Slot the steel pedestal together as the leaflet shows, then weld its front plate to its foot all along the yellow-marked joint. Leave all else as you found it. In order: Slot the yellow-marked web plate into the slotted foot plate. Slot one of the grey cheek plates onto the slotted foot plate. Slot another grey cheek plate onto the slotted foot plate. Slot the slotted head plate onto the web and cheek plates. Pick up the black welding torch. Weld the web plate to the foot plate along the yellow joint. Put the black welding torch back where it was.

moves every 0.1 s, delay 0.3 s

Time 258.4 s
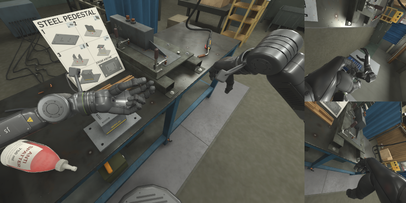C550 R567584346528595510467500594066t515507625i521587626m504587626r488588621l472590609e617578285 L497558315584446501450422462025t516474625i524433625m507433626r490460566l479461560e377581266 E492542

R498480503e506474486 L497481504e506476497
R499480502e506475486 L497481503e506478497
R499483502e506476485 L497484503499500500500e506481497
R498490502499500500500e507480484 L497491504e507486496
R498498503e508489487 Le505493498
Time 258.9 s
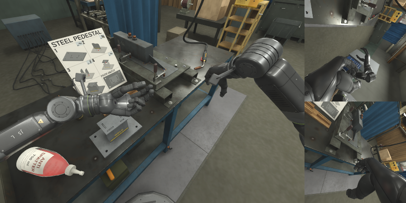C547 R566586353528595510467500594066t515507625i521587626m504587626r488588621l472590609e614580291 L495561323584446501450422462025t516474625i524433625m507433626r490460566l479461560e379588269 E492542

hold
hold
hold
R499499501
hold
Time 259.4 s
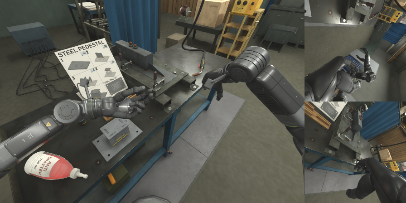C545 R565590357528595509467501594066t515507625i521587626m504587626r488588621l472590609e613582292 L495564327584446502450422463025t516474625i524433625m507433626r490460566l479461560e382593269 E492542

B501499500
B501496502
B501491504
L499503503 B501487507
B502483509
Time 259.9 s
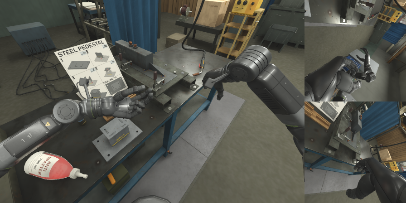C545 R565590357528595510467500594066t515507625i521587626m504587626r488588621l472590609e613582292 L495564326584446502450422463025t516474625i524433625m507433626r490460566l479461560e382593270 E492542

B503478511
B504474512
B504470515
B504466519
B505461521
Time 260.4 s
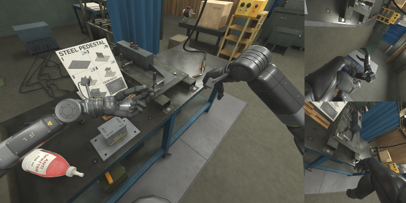C545 R567589359529595510466500594066t515507625i521587626m504587626r488588621l472590609e615582294 L496564328584446501450422462025t516474625i524433625m507433626r490460566l479461560e384593273 E492542

B505457522
B506454524
L500502503 B507451526
B508449528
B508446529
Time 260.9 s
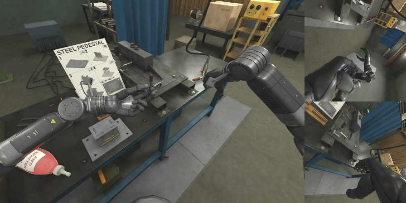C545 R568590360528595509467501594066t515507625i521587626m504587626r488588621l472590609e614582294 L497564329584446502450422463025t516474625i524433625m507433626r490460566l479461560e384593275 E492542

B508442530
B509440531
B510437533
B511435534
B511434535
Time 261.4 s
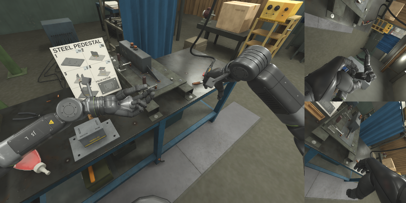C545 R567590358528595509467501594066t515507625i521587626m504587626r488588621l472590609e612582291 L496564328584446502450422463025t516474625i524433625m507433626r490460566l479461560e382592273 E492542

B511433535
B510431536
B510429536
B510427537
B511428537
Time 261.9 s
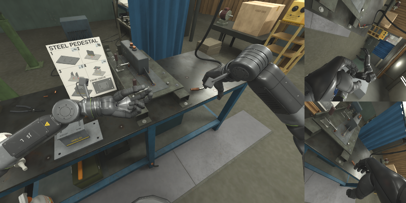C545 R565589356528595510467500594066t515507625i521587626m504587626r488588621l472590609e610581289 L494564326584446502451422463025t516474625i524433625m507433626r490460566l479461560e378592269 E492542

B511427537
B511427538
B510427538
B510428538
B511429537
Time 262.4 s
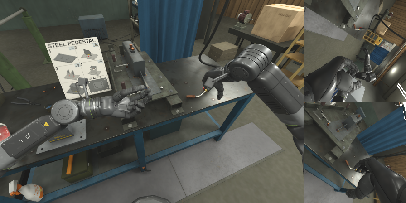C545 R564589356528595510467500594066t515507625i521587626m504587626r488588621l472590609e608581290 L494563326584446501451422462025t516474625i524433625m507433626r490460566l479461560e377592270 E492542

B512430536
L499504505 B513431536
B513432536
B512434535
B510436533
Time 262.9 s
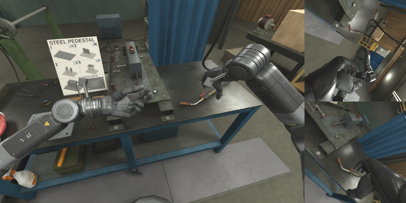C545 R565589358529595510466500594066t515507625i521587626m504587626r488588621l472590609e610581293 L494563327584446501450422462025t516474625i524433625m507433626r490460566l479461560e380593271 E492542

B509437532
B509440531
L502503506 B508443529
B507446527
B506449526
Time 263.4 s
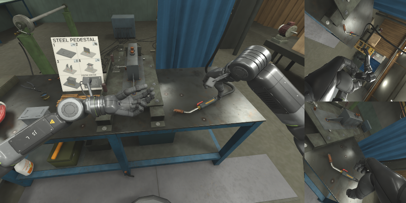C545 R568589360529595510467500594066t515507625i521587626m504587626r488588621l472590609e614582294 L497564329584446501450422462025t516474625i524433625m507433626r490460566l479461560e384593276 E492542

B506453524
B505456522
B505459521
B505463519
B505467517
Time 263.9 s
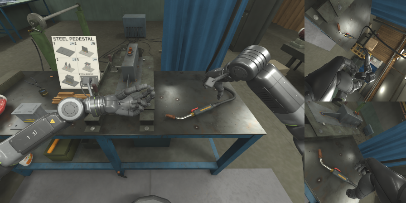C545 R567590360528595510467500594066t515507625i521587626m504587626r488588621l472590609e612582294 L496564329584446502450422463025t516474625i524433625m507433626r490460566l479461560e383593275 E492542

B504471515
L496503503 B503475514
B502480511
B501484509
B501488506
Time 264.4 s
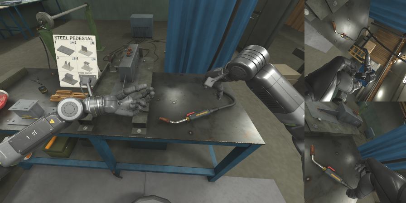C545 R566590360528595509466501594066t515507625i521587626m504587626r488588621l472590609e612582295 L496564329584446502450422463025t516474625i524433625m507433626r490460566l479461560e383593274 E492542

B501492504
hold
hold
hold
hold
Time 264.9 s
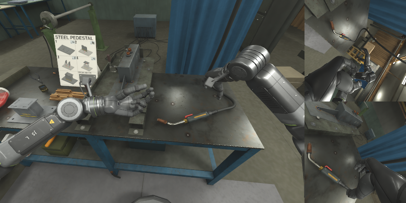C545 R566590360528595510466500594066t515507625i521587626m504587626r488588621l472590609e614582295 L496564329584446502450422463025t516474625i524433625m507433626r490460566l479461560e384593274 E492542

hold
hold
hold
hold
hold
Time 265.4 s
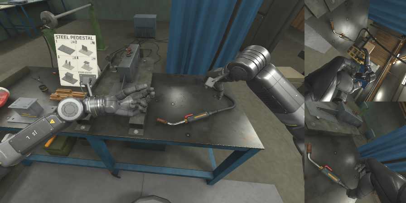C545 R567590360528595510466500594066t515507625i521587626m504587626r488588621l472590609e614582295 L496564329584446502450422463025t516474625i524433625m507433626r490460566l479461560e385593274 E492542

R499508503
R500517505
R501532509
R503543512
R503552514
R504554514
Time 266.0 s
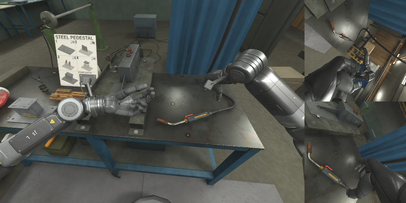C545 R567594360528595510466500594066t515507625i521587626m504587626r488588621l472590609e615583294 L496564329584446502450422463025t516474625i524433625m507433626r490460566l479461560e385593274 E492542

R504554514
R504553514
R503554514501499500500
R503551513
R503540510
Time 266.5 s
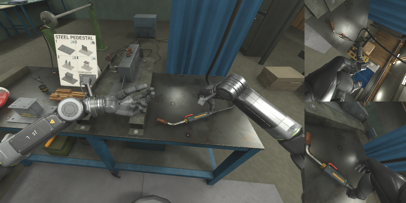C545 R569618366528596509466501594066t515507625i521587626m504587626r488588621l472590609e615590289 L496564329584446502450422463025t516474625i524433625m507433626r490460566l479461560e385593274 E492542

R502527508
R501514505
hold
hold
hold
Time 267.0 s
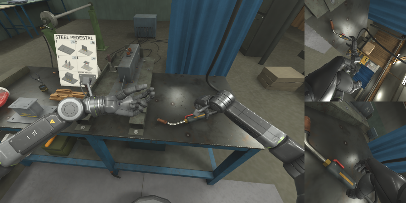C545 R570637370528595510466500594066t515507625i521587626m504587626r488588621l472590609e612597286 L496564329584446502450422463025t516474625i524433625m507433626r490460566l479461560e385593274 E492542

hold
hold
hold
R501502503
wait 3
R500506502t500502500i500498500m500497500r500497500l500498500
R500513502t500504500i500496500m500495500r500495500l500496500
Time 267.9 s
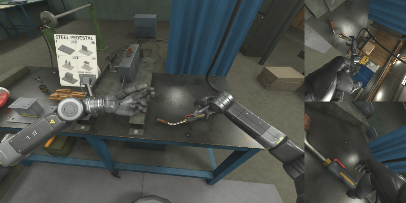C545 R571637371528595510466500594066t515507625i521587626m504587626r488588621l472590609e612598285 L496564329584446502450422463025t516474625i524433625m507433626r490460566l479461560e385593274 E492542

R499523502m500495500r500495500l500496500
R499528502t500503500i500496500m500495500r500495500l500495500
R499526502t500503500i500495500m500495500r500495500l500495500
R500519502500500500500t500503500m500495500r500495500l500495500
R500512502t500504500i500495500m500494500r500495500l500495500
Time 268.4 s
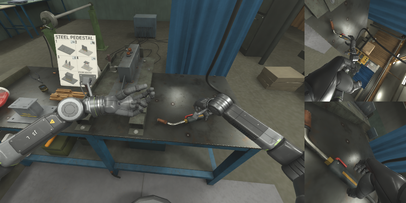C545 R571642371528595510466500594058t515510625i521583626m504583626r488583622l473586609e612599285 L496564329584446502450422463025t516474625i524433625m507433626r490460566l479461560e385593274 E492542

Rt500504500i500495500m500494500r500495500l500495500
Rt500504500i500495500m500494500r500495500l500495500
Rt500504500i500494500m500494500r500495500l500495500
Rt500505500i500494500m500494500r500495500l500495500
Rt500505500i500494500m500494500r500495500l500495500
